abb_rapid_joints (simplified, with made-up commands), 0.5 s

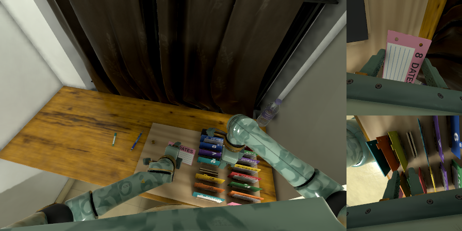R joints 10 34 -33 109 87 -124 18, 296 -221 932, -17 9 -98, 89 -42 -19, 20. L joints 18 12 -71 88 2 -60 -17, 376 -44 884, 62 -32 -72, 66 -29 69, 75. Torso joints 511. Base. Camera 96 -7 1541, 60 -5 -80, -9 -100 0
T_ROB_R: MoveAbsJ [10.0,34.4,-33.1,109.0,87.0,-124.0,17.8], v10, fine, tool0;
T_ROB_R: g_MoveTo 19.8;
T_ROB_L: MoveAbsJ [18.3,11.9,-70.6,87.6,1.6,-60.1,-17.0], v10, fine, tool0;
T_ROB_L: g_MoveTo 75.4;
Set_torso [511.5];
Set_base [0.0,0.0,0.0];

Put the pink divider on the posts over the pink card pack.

T_ROB_R: MoveAbsJ [-17.5,46.8,-23.6,121.2,65.0,-99.4,-1.5], v300, fine, tool0;
T_ROB_L: MoveAbsJ [20.8,10.8,-65.0,87.1,31.6,-81.0,-23.1], v100, fine, tool0;
T_ROB_L: g_MoveTo 72.0;
Set_torso [510.6];
